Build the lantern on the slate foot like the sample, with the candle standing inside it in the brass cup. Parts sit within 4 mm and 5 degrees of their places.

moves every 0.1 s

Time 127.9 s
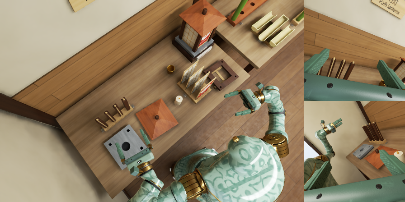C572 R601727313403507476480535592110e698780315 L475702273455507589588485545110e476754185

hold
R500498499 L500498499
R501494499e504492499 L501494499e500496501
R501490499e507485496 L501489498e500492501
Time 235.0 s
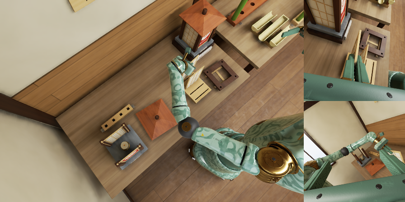C572 R645661360404507471475535590110e750702355 L556732376552570549571496430004e538694278

L474463468500487499500
L473463468500487500500
L473463468500486500500
L473463468501486500500
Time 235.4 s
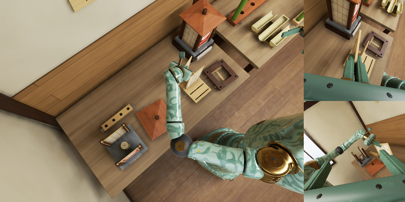C572 R645661360404507471475535590110e750702355 L544716363540570558584496446004e529688259

L473463468500487500500
L472463468500487500500
L472463468500486500500
L473464467500486500500
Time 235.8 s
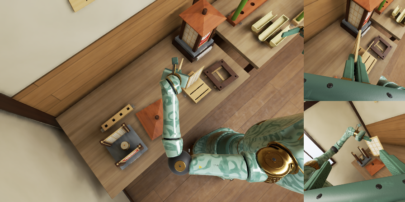C572 R645661360404507471475535590110e750702355 L532700349527570566594497465004e525680244

L473464466500486500500
L472466465500486501500
L469472463500485501500
L467480461500484500500
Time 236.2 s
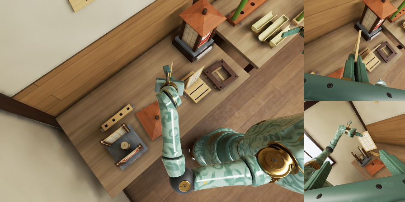C572 R645661360404507471475535590110e750702355 L519686334511570570599498486004e526673229

L465490458500483500500
L465498456499482501500
L464502455499482501500
L464505455500482501500
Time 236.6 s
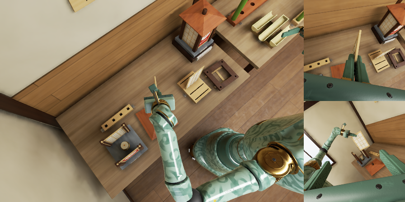C572 R645661360404507471475535590110e750702355 L503684315492571570599498513004e531666212

L464506455500482501500
L465506455499482501500
L465507455499482500500
L465507455500482500500e515493480
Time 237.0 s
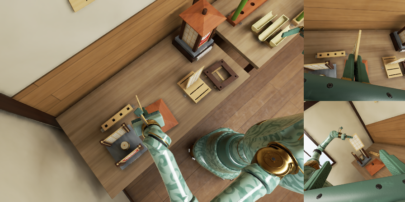C572 R645661360404507471475535590110e750702355 L488687296473571565592499539004e539660199

L466506455500482501500
L468506458499483501500
L478511471499489501500
L489515485499494501500
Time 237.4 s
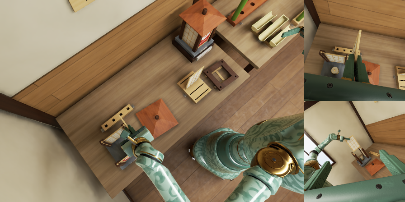C572 R645660360404507471475535590110e750702355 L474690280458571557581500559004e543658193

L496513495
L500509499
hold
hold
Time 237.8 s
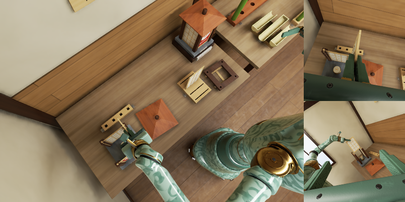C572 R645661360404507471475535590110e750702355 L473695278457571556579501561004e544658192

hold
L500501500
L500503501501500499500
L500505501
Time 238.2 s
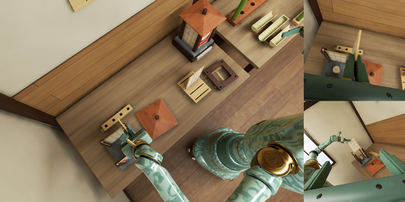C572 R645661360404507471475535590110e750702355 L473696279457571556579500561004e544658193

L500505500
L501505500
L501505500
L501505500
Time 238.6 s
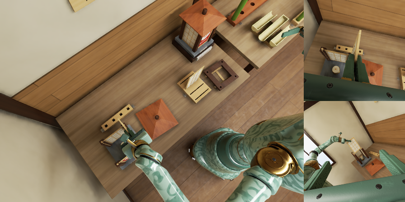C572 R645661360404507471475535590110e750702355 L473698279457571556579500561004e544658193

L500505500
L500505499
L500505500
L501505500
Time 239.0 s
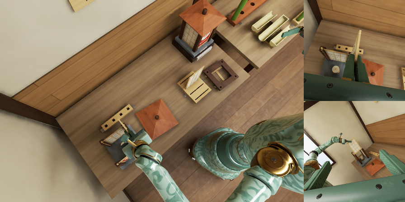C572 R645661360404507471475535590110e750702355 L473700279457571556579499561004e544658193

L501506500
L500505499
hold
hold
L501500500
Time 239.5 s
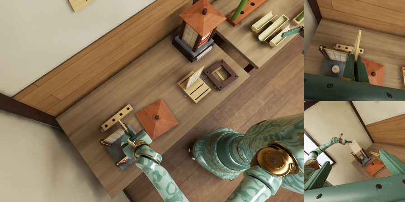C572 R645661360404507471475535590110e750702355 L473702279457571556579499561004e544659193

hold
L500501500
L500509500
L500519500
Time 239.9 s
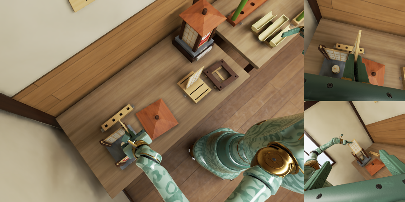C572 R645661360404507471475535590110e750702355 L473705279457571556579499561004e543659193

L500528500
L501534499e497508502
L501537499
L501537500
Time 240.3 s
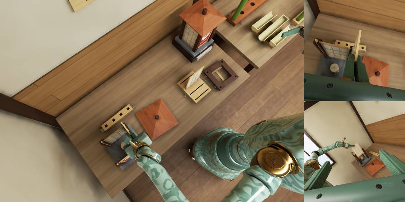C572 R645661360404507471475535590110e750702355 L473720279457571557579499561004e542662194

L500538500
L500538499
L501537499
L501536499
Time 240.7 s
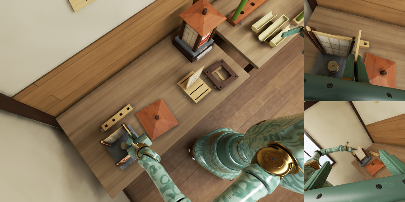C572 R645661360404507471475535590110e750702355 L473737279457571557579499561004e539664198

L501534499
L500529500
L500520500
L500512499
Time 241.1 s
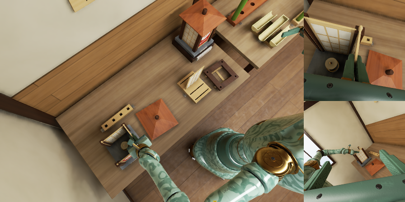C572 R644661360404507471475535590110e750702355 L473748279457571556579499561004e536668203

L501508499
L500506500
L500504500
hold
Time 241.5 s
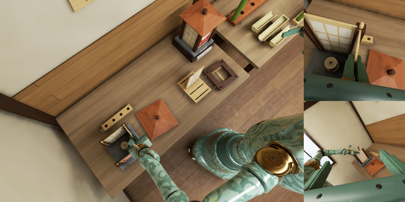C572 R645660360404507471475535590110e750702355 L473750279457570557579499561004e535669204

hold
hold
L500500500500500500500
hold
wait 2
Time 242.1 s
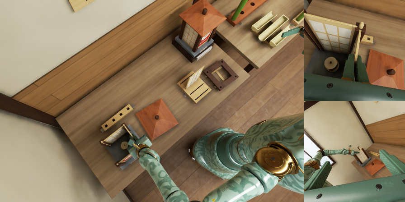C572 R645661360404507471475535590110e750702355 L473750279457570556579499561004e535669204

L500500500500500500526
hold
hold
hold
L500499499
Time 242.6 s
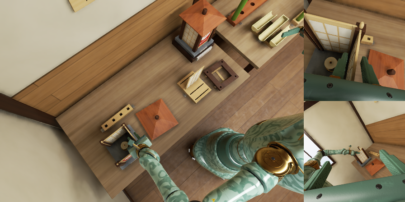C572 R645661360404507471475535590110e750702355 L473751279457570556579500561030e535669204

L501492498
L502482497
L503470497
L505463497
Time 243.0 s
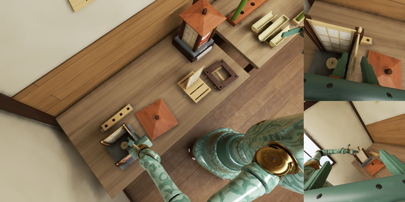C572 R644661360404507471475535590110e750702355 L474743278457570556579500561030e537666200

L514472509500505500500
L524489525500512499500
L531500536501516499500
L536503541501518499500
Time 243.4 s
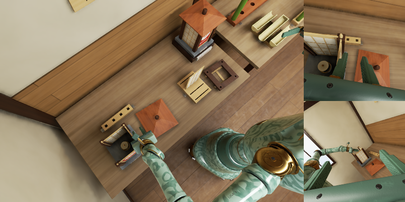C572 R645661360404507471475535590110e750702355 L483736286466571562587499549030e538664199

L538502542501519499500
L539502541501519499500
L538502541501518500500
L538502541501518499500
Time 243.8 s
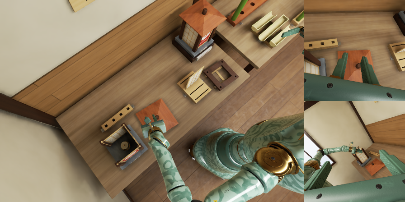C572 R645660360404507471475535590110e750702355 L500737304485570570597498523030e534668206

L538502541501519499500
L538502540501519499500
L538502539500518499500
L538502540500518499500
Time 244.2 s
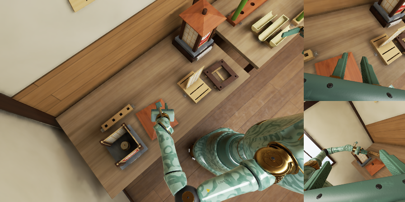C572 R645661360404507471475535590110e750702355 L517739321506570572600496495030e529674217

L538502540501519500500
L538502539501519500500e492512536
L538502538501518499500
L537501538501518499500
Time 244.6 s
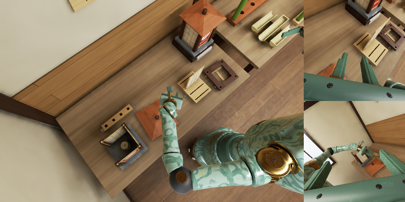C572 R645661360404507471475535590110e750702355 L533740338527569568594496467030e526680233

L538502538501518499500
L537502538501518499500
L537502537500519500500
L537502537501519500500
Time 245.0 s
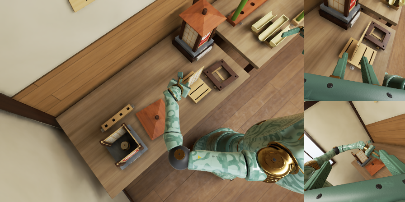C572 R644661360404507471475535590110e750702355 L550741355546568558581495442030e527686253

L536501536501517499500
L534502533501516499500
L524505524501512500500
L514510513500507500500
